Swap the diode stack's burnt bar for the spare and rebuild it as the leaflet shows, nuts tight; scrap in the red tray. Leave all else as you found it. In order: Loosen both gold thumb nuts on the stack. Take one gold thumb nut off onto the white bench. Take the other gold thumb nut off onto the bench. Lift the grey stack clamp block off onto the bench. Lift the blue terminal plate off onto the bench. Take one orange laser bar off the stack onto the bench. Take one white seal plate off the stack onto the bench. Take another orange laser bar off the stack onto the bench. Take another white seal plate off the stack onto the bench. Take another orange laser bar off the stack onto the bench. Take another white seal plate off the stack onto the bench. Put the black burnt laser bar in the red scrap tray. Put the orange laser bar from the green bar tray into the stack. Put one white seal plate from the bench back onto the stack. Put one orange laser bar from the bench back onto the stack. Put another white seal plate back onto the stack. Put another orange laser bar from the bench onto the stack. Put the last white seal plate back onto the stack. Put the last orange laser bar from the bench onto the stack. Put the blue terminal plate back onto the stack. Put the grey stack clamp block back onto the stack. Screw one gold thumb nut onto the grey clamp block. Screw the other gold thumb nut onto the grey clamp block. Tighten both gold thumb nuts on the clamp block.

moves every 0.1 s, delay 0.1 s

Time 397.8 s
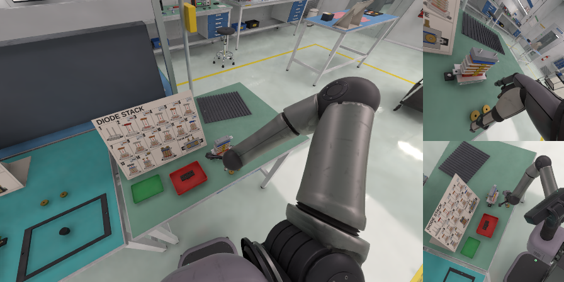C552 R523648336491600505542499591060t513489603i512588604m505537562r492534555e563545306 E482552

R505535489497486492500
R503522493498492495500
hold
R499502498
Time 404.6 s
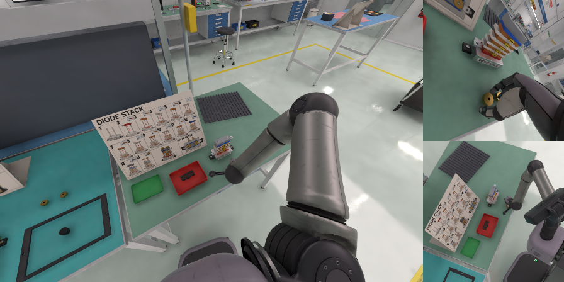C552 R525665332500600500527500596019t513518604i513561605m505537562r492534555e557557313 E482552

Rt500504500i500495500
Rt500504500i500495500
Rt500504500i500495500
Rt500503499i500497499
Rt500507498i501493498m500500498r500500498
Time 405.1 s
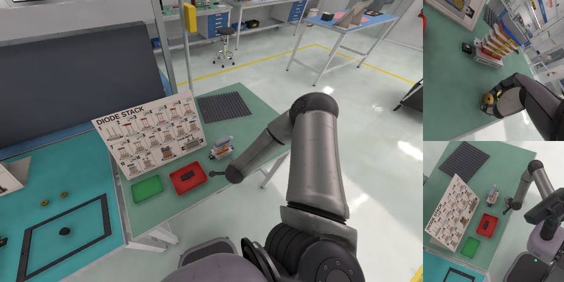C552 R525665332500600500527500596013t513521605i513556606m505537562r492534555e557557313 E482552

Rt501511497i502489497m500500497
Rr500500497
Rm500500497
Rt500506499i500494499m500500497r500500498
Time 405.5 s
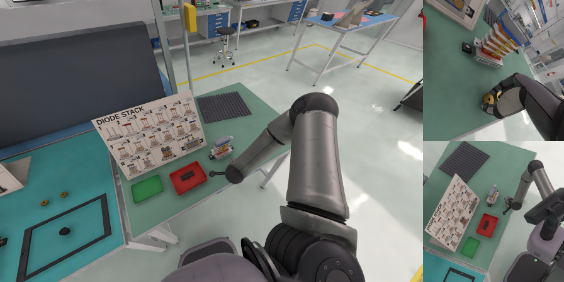C552 R525665332500600500527500596011t513522604i513555605m505537560r492534553e557557313 E482552

Rt500505499i500496499r500500498
Rm500500498r500500498
Rr500501498
hold
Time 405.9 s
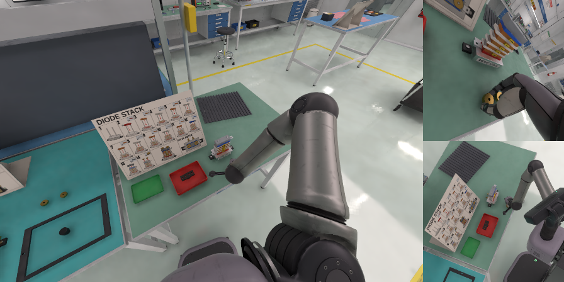C552 R525665332500600500527500596012t513522604i513555605m506537556r492534550e557557313 E482552

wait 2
R499498500
R499496500
R498493501
R498490502
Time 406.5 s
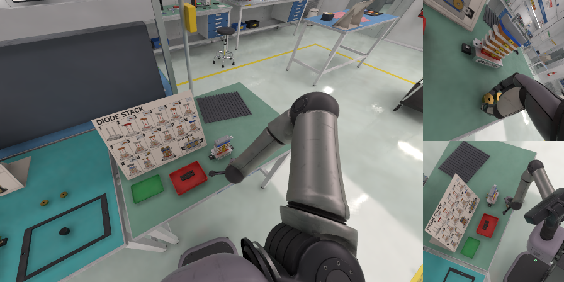C552 R525664332500600500527500596012t513522604i513555605m506537556r492535550e557557313 E482552

R496487505
R495486506
R495488506
R496491505
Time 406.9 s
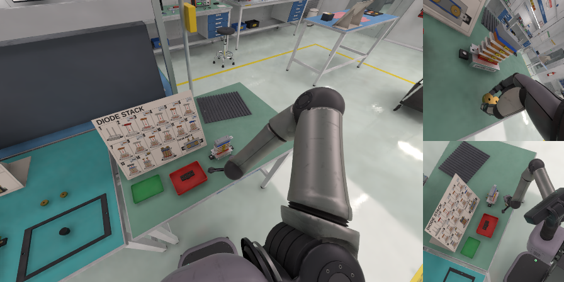C552 R524660334500600500527500596012t513522604i513555605m506537556r492535550e557553312 E482552

R498494503
hold
hold
hold
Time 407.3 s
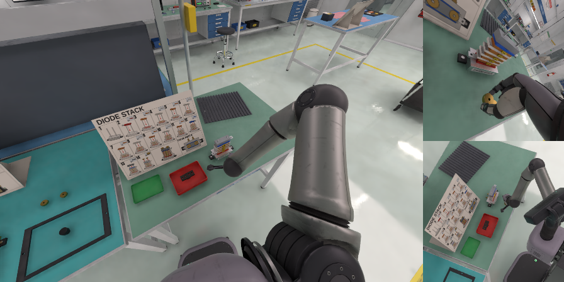C552 R524659335500600500527500596012t513522604i513555605m506537556r492535550e557551311 E482552

R499496500
R498492501
R498487502
R497481504
R495468507e506477487
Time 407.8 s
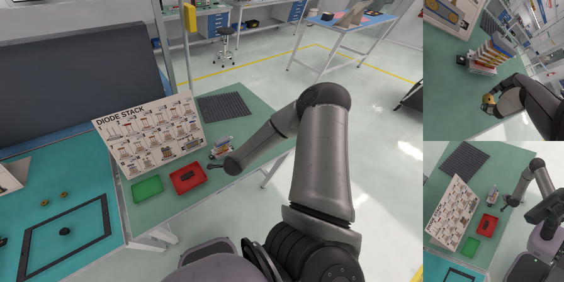C552 R523656336500600500527500596012t513522604i513555605m506537556r492535550e557549310 E482552

R493456510
R491449513
R489449516
R484456523
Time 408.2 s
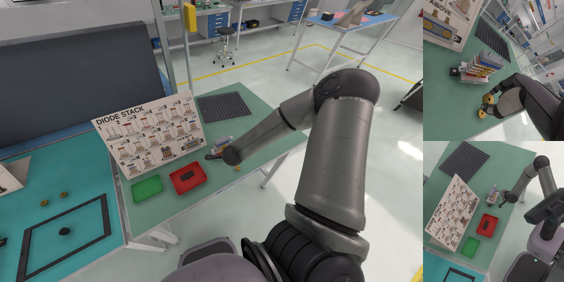C552 R522643339500600500527500596012t513522604i513555605m506537556r492535550e559539305 E482552

R479466530
R475479535e482496503
R474489537
R478500531
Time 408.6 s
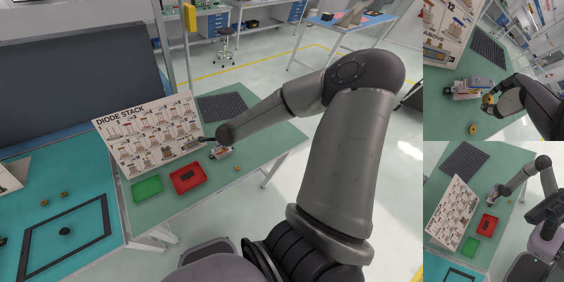C552 R515630349500600500527500596012t513522604i513555605m506537556r492535550e555532301 E482552

R484505522
R491506511
hold
hold
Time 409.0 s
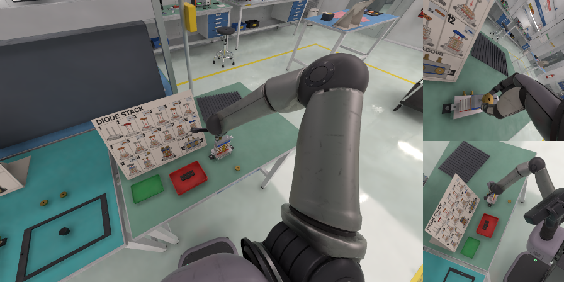C552 R510631358500600499527500596012t513522604i513555605m506537556r492535550e549535305 E482552

hold
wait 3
R499500499
R499502499
R499503499
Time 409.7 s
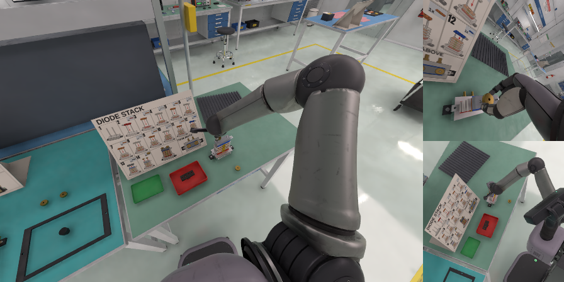C552 R509632358500600500527500596012t513522604i513555605m506537556r492535550e549535305 E482552

R499504499
R499504499
R499505498
R499505498
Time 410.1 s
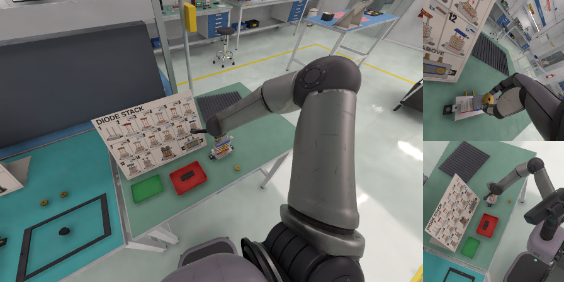C552 R509633358500600500527500596012t513522604i513555605m506537556r492535550e548536306 E482552

R499505499
R499503499
hold
hold
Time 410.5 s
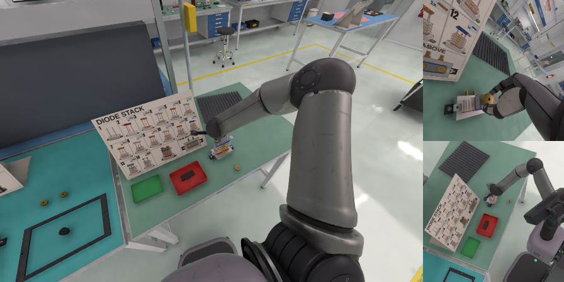C552 R509635358500600500527500596012t513522604i513555605m506537556r492535550e548537307 E482552

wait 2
R500500499
R500500499500504500500
R500500499500523500500
R500500499500545500500
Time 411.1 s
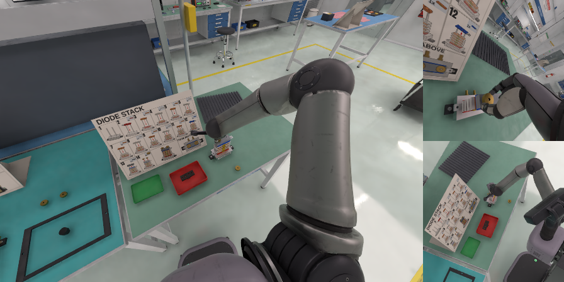C552 R509635358500600500528500596012t513522604i513555605m506537556r492535550e547537307 E482552

R499500499500561500500
R498499499500567500500t502506499i501495499
R498499499500569499500t503507499i501494498
R499499498500569499500t504508499i501492498m500501499r500500499
